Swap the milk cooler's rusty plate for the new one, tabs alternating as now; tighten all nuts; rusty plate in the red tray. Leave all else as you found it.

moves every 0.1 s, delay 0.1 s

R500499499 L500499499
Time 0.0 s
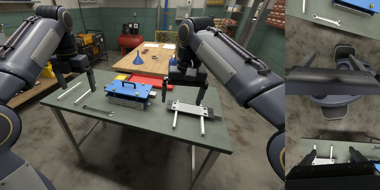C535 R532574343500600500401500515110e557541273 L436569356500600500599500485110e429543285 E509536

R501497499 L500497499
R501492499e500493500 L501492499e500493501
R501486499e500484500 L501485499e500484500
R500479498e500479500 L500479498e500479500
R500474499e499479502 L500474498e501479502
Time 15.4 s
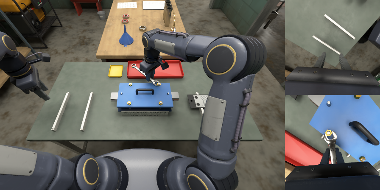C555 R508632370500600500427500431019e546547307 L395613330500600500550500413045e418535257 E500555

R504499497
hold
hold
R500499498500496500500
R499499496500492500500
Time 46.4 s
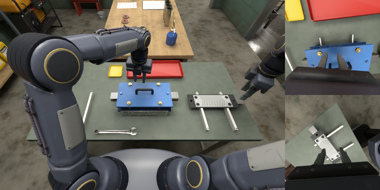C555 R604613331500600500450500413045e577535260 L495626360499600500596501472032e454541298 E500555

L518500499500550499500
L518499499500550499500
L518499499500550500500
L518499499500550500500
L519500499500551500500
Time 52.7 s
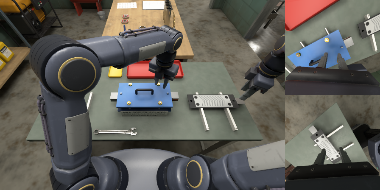C555 R604613331500600500450500413045e577535260 L518619346500600500579500439032e463541295 E500555

L499500478500549500500
L499501478500550500500
L499502480500550501500
L499504483500549500500
L499508486500548500500
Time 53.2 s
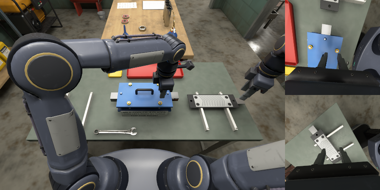C555 R604613331500600500450500413045e577535260 L518620335500600500497500400032e456539294 E500555

L499511489500549500500
L499514492500549500500
L499517495500550500500
L499518497500539500500e500507510
L499517499500518500500
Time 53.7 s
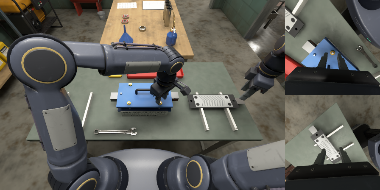C555 R604613331500600500450500413045e577535260 L518627331500600500419500441032e452541299 E500555

L499514499
L499508499
L499502499501499499468
L499500499
L499499499500500500500
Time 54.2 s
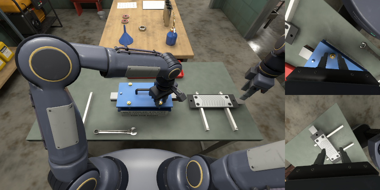C555 R604613331500600500450500413045e577535260 L518632331500600501415500448032e453543301 E500555

hold
hold
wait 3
L499499499500477500500
L499499499500454500500
L499499499500445500500
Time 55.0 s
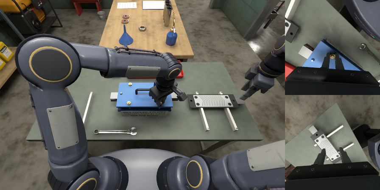C555 R604613331500600500450500413045e577535260 L518632331500600500422500437016e453542300 E500555

L499499499500444500500
L499499499500443500500
L499499499500445500500
L499499499500445500500
L499499499500444500500
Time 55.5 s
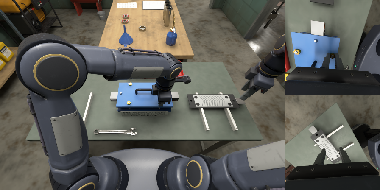C555 R604613331500600500450500413045e577535260 L518632331500600500514500401016e458539293 E500555

L499499499500444500500
L499499499500444500500
L499499499500445500500
L499499499500445500500
L499499499500445500500
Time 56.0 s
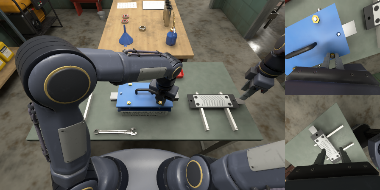C555 R604613331500600500450500413045e577535260 L518632331500600500593500464016e464537287 E500555

L499499499500445500500e515498485
L499499499501444499500
L499499499501445499500
L499499499500445500500
L499499499500449500500
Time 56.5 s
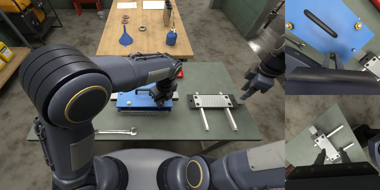C555 R604613331500600500450500413045e577535260 L518632331500600500578500563016e472537279 E500555

L499499499500468500500
L500499499500488500500
hold
hold
L499499499500501500513
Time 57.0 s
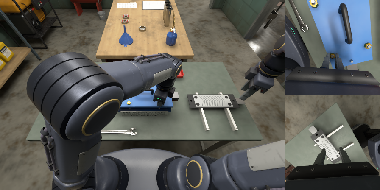C555 R604613331500600500450500413045e577535260 L518632331500600500538500592016e476537276 E500555

hold
hold
hold
hold
hold
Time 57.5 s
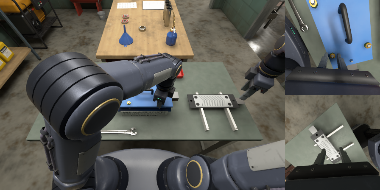C555 R604613331500600500450500413045e577535260 L518632331500600500539500592029e476537276 E500555

L499498499
L499491499
L499484499501503499500
L495484499501521499503
L491488499500540500500
L485493499500548501500
